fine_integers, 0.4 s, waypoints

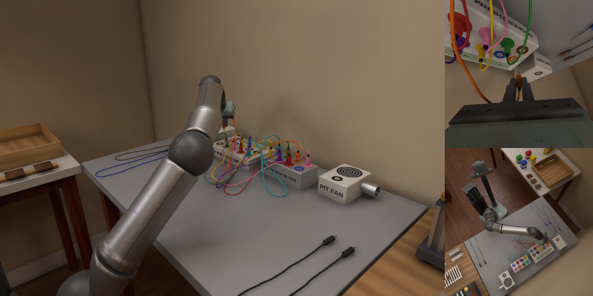R 726 112 127, 63 26 -73, -38 93 0, 12. Base. Camera -184 -533 469, 76 54 -37, 57 -82 -3
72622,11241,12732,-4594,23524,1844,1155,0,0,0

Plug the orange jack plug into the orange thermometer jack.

74891,10803,9286,-4834,24712,1562,28,10,9,3
